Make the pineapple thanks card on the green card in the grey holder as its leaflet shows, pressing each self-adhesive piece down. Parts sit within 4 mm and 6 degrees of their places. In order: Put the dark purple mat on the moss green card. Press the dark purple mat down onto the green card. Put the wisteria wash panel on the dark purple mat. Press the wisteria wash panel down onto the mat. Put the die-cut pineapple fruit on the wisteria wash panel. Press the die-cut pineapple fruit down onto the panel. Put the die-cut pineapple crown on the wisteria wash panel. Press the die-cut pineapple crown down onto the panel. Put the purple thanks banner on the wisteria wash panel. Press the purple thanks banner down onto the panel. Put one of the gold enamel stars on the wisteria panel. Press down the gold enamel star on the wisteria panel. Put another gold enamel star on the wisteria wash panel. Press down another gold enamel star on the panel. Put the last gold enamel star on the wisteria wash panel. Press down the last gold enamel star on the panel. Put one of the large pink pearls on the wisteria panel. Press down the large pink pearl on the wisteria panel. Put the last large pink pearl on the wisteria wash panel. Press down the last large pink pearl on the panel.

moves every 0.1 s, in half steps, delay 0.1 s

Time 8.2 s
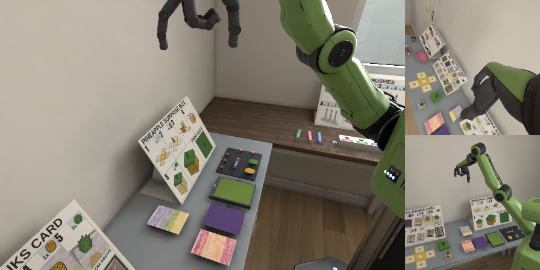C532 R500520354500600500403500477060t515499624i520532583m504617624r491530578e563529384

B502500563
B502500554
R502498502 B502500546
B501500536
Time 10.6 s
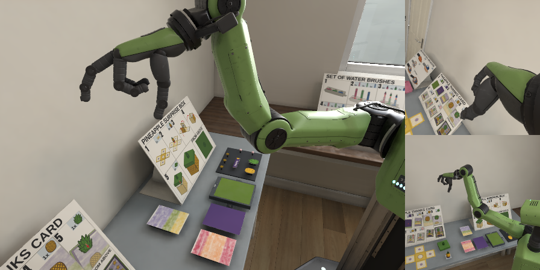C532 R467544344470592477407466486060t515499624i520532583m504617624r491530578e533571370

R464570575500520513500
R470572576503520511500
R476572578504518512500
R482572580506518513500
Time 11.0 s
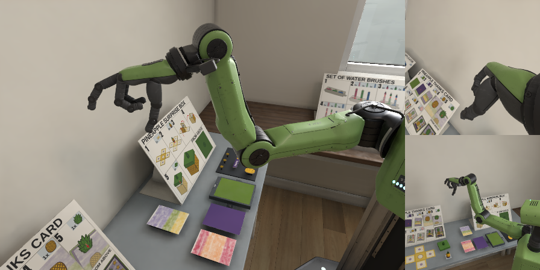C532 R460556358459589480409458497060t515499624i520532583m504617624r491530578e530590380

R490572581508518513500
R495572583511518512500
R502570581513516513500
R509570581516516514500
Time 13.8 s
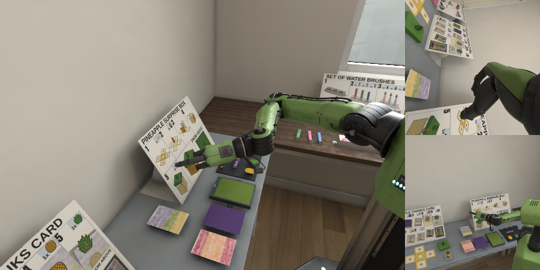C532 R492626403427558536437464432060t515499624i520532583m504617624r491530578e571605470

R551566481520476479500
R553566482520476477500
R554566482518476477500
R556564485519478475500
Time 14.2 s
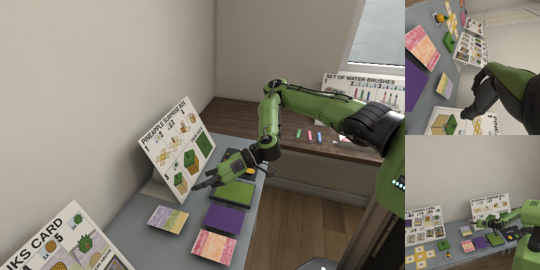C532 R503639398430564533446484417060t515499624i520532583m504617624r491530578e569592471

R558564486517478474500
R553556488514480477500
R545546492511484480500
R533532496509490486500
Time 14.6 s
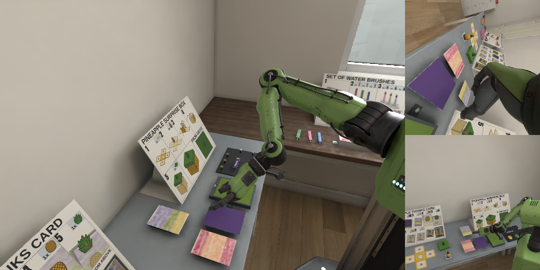C532 R514652396436571531458501409060t515499624i520532583m504617624r491530578e564581468

R522522497506492489500
R511512497
hold
R500500500501500498500
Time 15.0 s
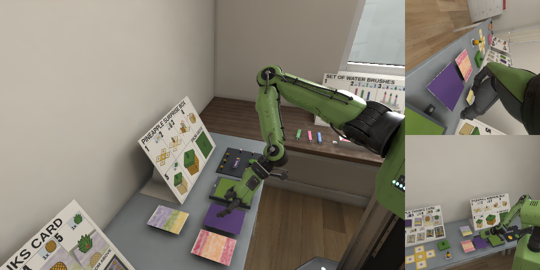C532 R518656395439573530462507408060t515499624i520532583m504617624r491530578e560577465

hold
hold
R500500500
R502510501e501514503
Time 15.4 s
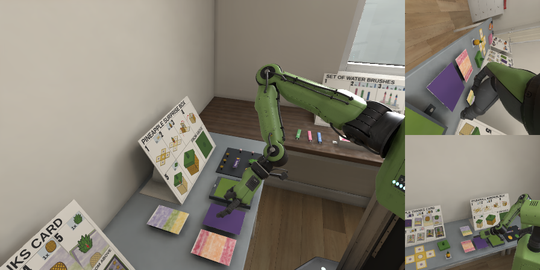C532 R518656395440574530462507408060t515499624i520532583m504617624r491530578e559575464

R502526501e501528503
R500536500e500538500
R499536497e499536497
R499526497e499526497
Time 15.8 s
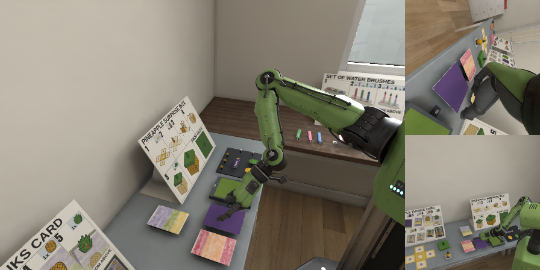C532 R518661395440574530462507408060t515499624i520532583m504617624r491530578e560580464

Re499512497
hold
hold
hold
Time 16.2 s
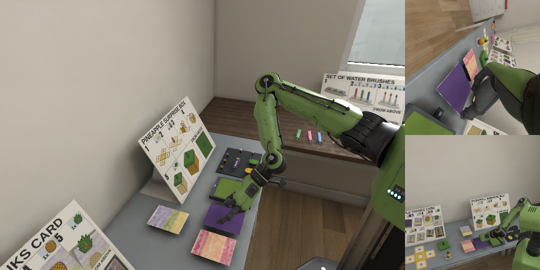C532 R518664395440574530462507408060t515499624i520532583m504617624r491530578e559583464

R500510500499498497500
R499520502497496495500
R497532501497492491500
R497538501496490488500
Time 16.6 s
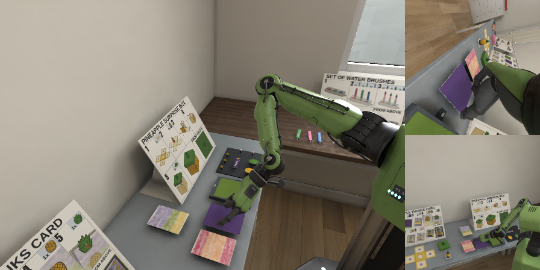C532 R518667395441576528464507407060t515499624i520532583m504617624r491530578e560585465

R497538501496490488500
R497532501495490490500
R498522499496492492500
R500514500497496495500
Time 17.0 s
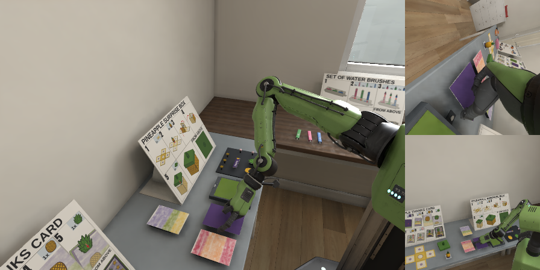C532 R518674395445581521472506404060t515499624i520532583m504617624r491530578e561587466

R500506500499498497500
R501502498
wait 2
R500502500
R500508500e498508499
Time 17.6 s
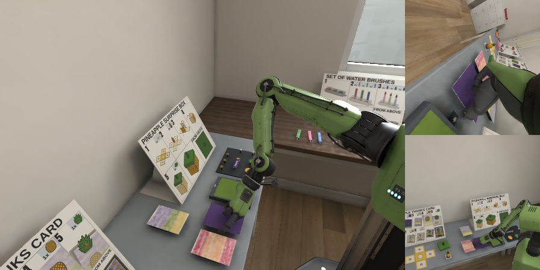C532 R518675395446582520474506404060t515499624i520532583m504617624r491530578e561588466

R500512500e499510497
hold
hold
hold
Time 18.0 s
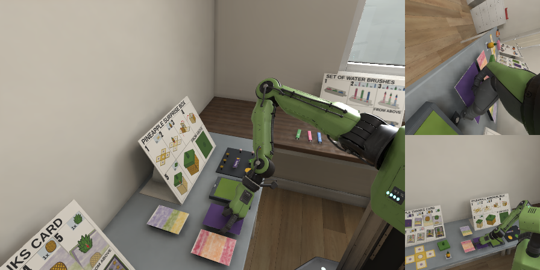C532 R518677395446582520473506404060t515499624i520532583m504617624r491530578e561589466

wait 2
Rt500509500m500493502
hold
Rm500493502
Rt500506501m500493502
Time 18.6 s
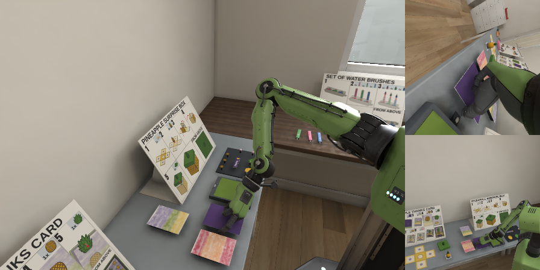C532 R518677395446582520473506404054t515503624i520532583m504613625r491530578e561589466

Rt500509501
Rt499511500
Rt499512500m500494501
Rt498513500
R501500498
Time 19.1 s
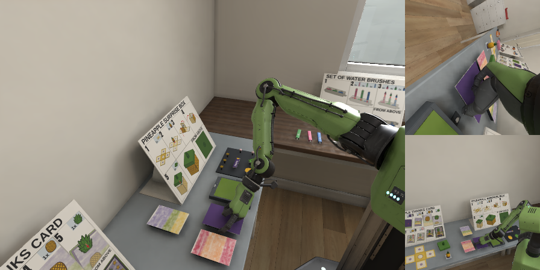C532 R518677395446582520473506404049t515508625i520532583m504612625r491530578e561589466

hold
hold
hold
R500498500
R500490500e499488497
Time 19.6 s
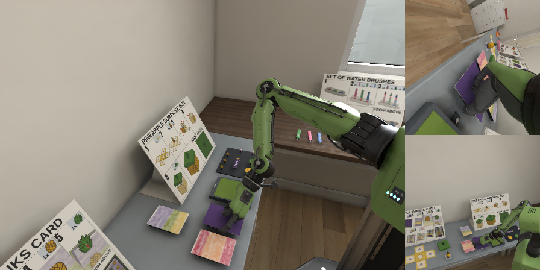C532 R518677395446582520474506404048t514509625i520532583m504613625r491530578e561590466

R500476500e498476499
R500464500e500464500
R502454501e498456499
R502446501e495448496
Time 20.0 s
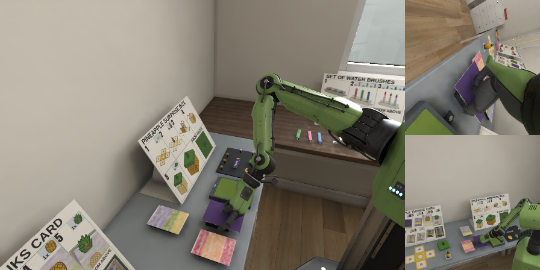C532 R518671395446582520473506404048t514509625i520532583m504613625r491530578e561585466

R500440500e494444494
R499446502e497448497
R501448503e498452499
R503452505e500456500
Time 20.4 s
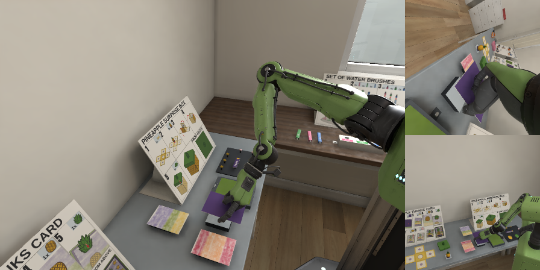C532 R518660395446582521473506404048t514509625i520532583m504613625r491530578e560574465

R501448503e498452499
R501450504e500454500
R501450503e500454500
R501450504e500454500
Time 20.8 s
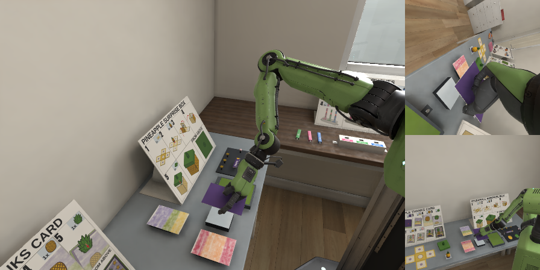C532 R518651395446581521473506404048t514509625i520532583m504613624r491530578e560564465

R501450504e500452500
R501450504e500454500
R501448503e498452499
R501450503e500454500
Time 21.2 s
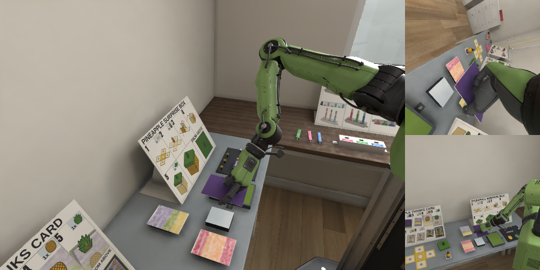C532 R518642395446582521473506404048t514509625i520532583m504613625r491530578e560554465

R501454503e502456501
R501462504e504462506
R501472503e505472504
R502486501
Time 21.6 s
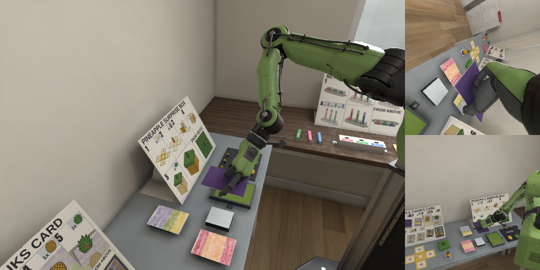C532 R518631395446582520473506404048t514509625i520532583m504613625r491530578e561545466

hold
hold
hold
hold
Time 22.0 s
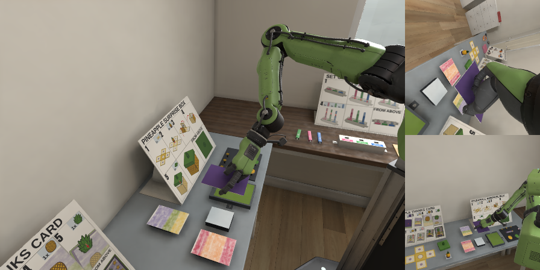C532 R518631395446582520473506404048t514509625i520532583m504613625r491530578e561543466

R505512510503500499500
R507528523503502497500
R512548540506504496500
R516560552508504494500
R521568562511504493500
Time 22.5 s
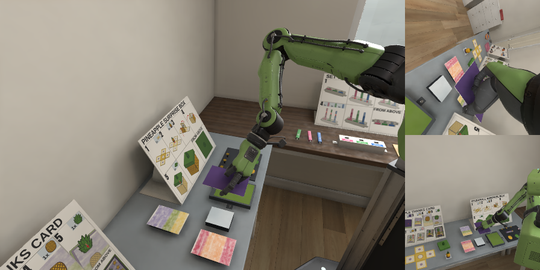C532 R519636400448582523472509404048t514509625i520532583m504613624r491530578e564548468

R524570567511506493500
R525568570511504491500
R526568572511502491500
R524570573509498492500
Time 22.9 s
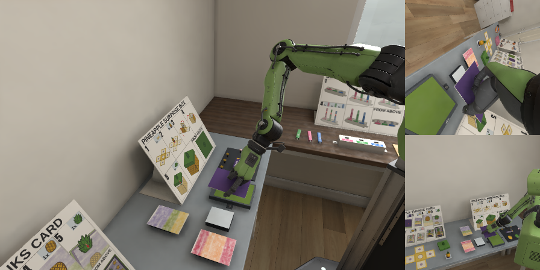C532 R524651413453583530470517406048t514509625i520532583m504613624r491530578e573557473

R523570569503496492500
R518560553493494496500
R512546534486494497500
R505530516485496501500
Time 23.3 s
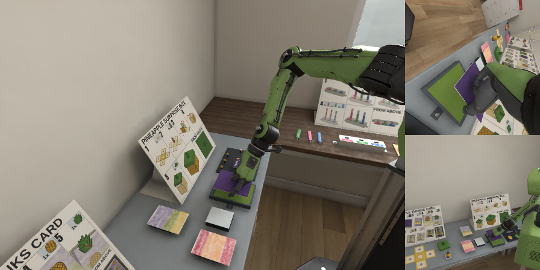C532 R529665427456584530473520406048t514509625i520532583m504613624r491530578e584565477

R502518507489498503500
R500508500
R501502498498500499500
hold
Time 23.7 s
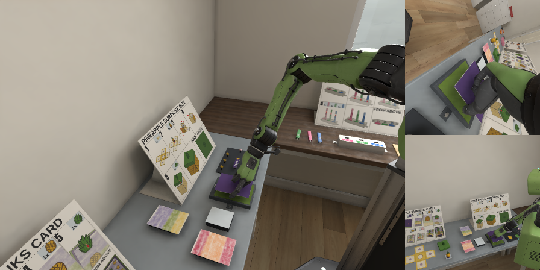C532 R530669429454586522475512404048t514509625i520532583m504613624r491530578e590570477

hold
R500510500494500504500
R500518500491502508500
R502520501493504508500
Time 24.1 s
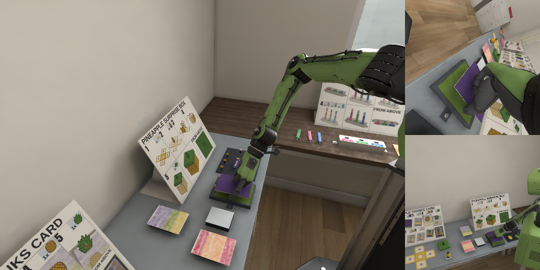C532 R530670429454586521475510404048t514509625i520532583m504613624r491530578e592571477

R501514498497504508500
R501508498
R501502498499502502500
R501500498
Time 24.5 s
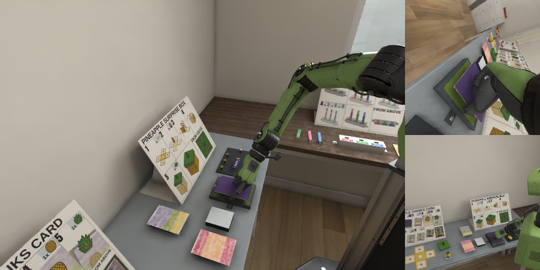C532 R530673429450584520472506404048t514509625i520532583m504613624r491530578e599579477

hold
Rt502492500m501497500
Rt503490500
Rt504488499m501496501
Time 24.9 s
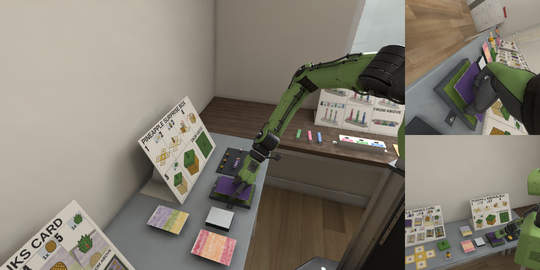C532 R530673429450584520472505404049t514508625i520532583m504613624r491530578e599579477

Rt503491499
Rt499500500m500500501
Rt498505500m499502500
Rt497506500m499503499
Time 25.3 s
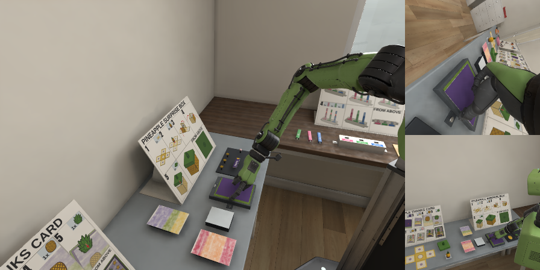C532 R530673429450584519472505404060t518496624i520532583m504610625r491530578e599579477

Rt499504500m499504498
Rm500501499
Rm500499500
hold
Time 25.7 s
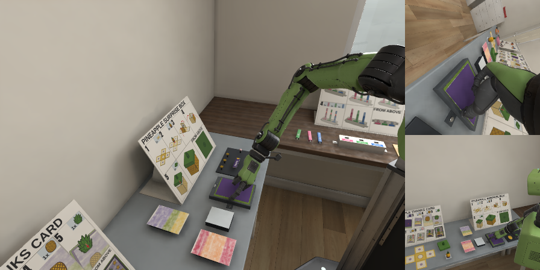C532 R530673429450584520472505404055t515502624i520532583m503613624r491530578e599579477

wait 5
Rt500496500m501504499
hold
hold
Rt500497500m500502500
hold
hold
hold
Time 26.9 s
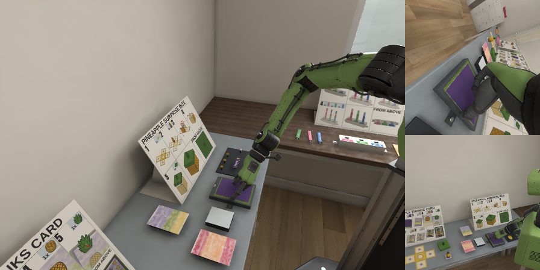C532 R530673429450584520472505404063t515496624i520532583m504617624r491530578e599579477

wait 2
R497492501501498498500
R497488503500494494500
R498488512499490491500
R499494523497486489500
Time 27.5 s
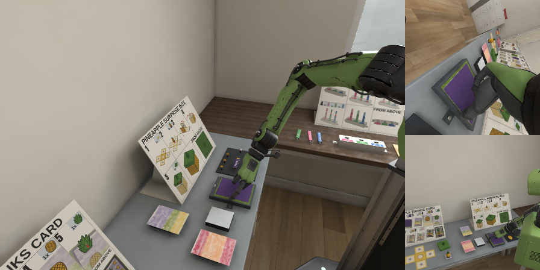C532 R530672429452586518475506403063t515496624i520532583m504617624r491530578e596576477

R501496530496484486500
R502496530496484486500
R504500537497480491500
R506504544499480497500
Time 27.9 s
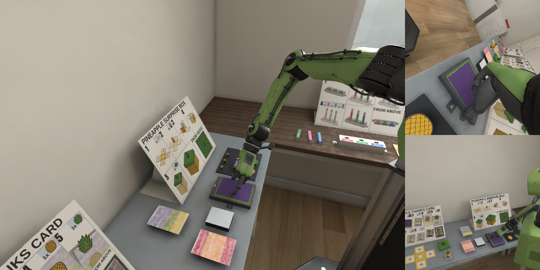C532 R530671434458590512485505401063t515496624i520532583m504617624r491530578e587567477

R511508531500494500500
R512512508503510499500
hold
hold
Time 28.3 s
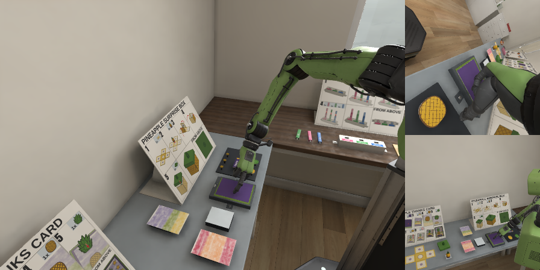C532 R532673440459591510489505401063t515496624i520532583m503617623r491530578e587566478

R500502500502502501500
Rm503500501
hold
R499500502m505499502
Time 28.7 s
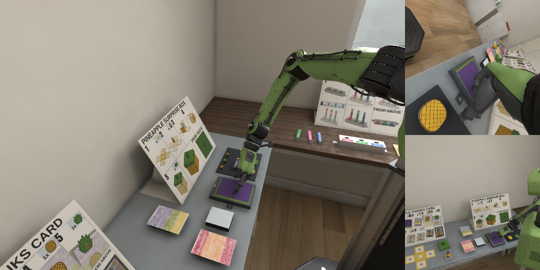C532 R533673439459591510488505401063t515496624i520532583m503617623r491530578e588567478

R497498501505500497500m506499501
Rm507499501
R498500499m507500500
R501500498m505500499
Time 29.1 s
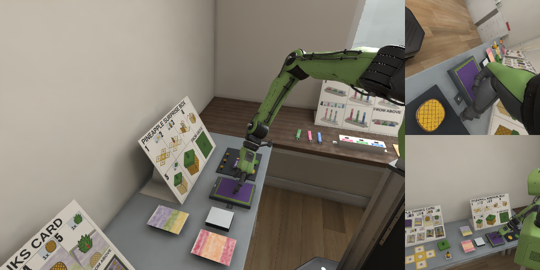C532 R532673439459591510488505401063t515496624i520532583m505616624r491530578e587566478

R501500496504500501500
R502502494504500501500
hold
hold
